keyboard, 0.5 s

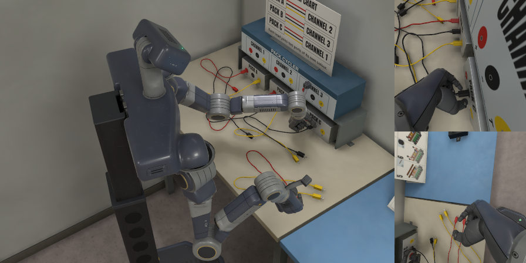R 251 1238 997, 29 43 85, 34 78 -52, 13, tips 16 27 124, 15 67 125, 7 43 74, -10 40 66, -22 39 59. L 384 1365 1443, 69 72 1, 57 -53 -63, 13, tips 15 -27 124, 16 -67 125, 7 -43 72, -10 -41 63, -22 -40 57. Base. Camera 2266, -4 69 72, 100 6 0

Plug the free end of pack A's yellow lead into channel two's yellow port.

R> x1 L> a43 r24 w20 i3 e5 j1 x1 middle -1 0 3 ring 0 0 3
